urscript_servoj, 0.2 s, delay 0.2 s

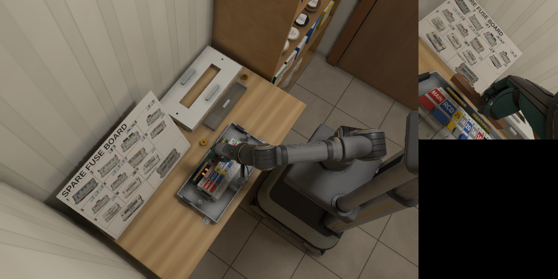R joints 64 -23 106 87 -10 54 52, 393 355 147, 13 4 -99, 99 4 13, 8, tips 13 29 105, 20 49 105, 5 49 105. Torso joints 365. Base. Camera 218 705 1290, 19 -31 -93, -81 -58 3
servoj([1.1198, -0.3947, 1.8485, 1.5138, -0.1743, 0.9348, 0.8990])
rq_move(231)
set_thumb([0.013, 0.029, 0.105])
set_index([0.020, 0.049, 0.105])
set_middle([0.005, 0.049, 0.105])
set_torso([0.365])
set_base([0.000, 0.000, 0.0000])

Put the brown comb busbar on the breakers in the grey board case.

servoj([0.2750, -0.3546, 1.2054, 1.8667, -0.4091, 0.9068, 1.1717])
rq_move(255)
set_thumb([0.014, 0.040, 0.101])
set_index([0.019, 0.044, 0.104])
set_middle([0.005, 0.043, 0.103])
